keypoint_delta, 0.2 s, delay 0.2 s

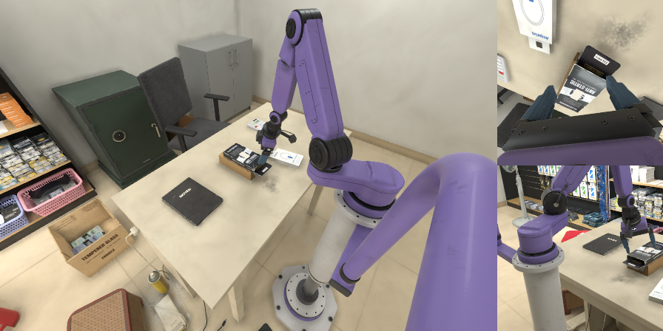R 56 553 680, -21 94 26, -4 26 -97, 94. Camera 682, 0 68 73, 100 0 0

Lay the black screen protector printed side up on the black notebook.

R518510483514502501456488508
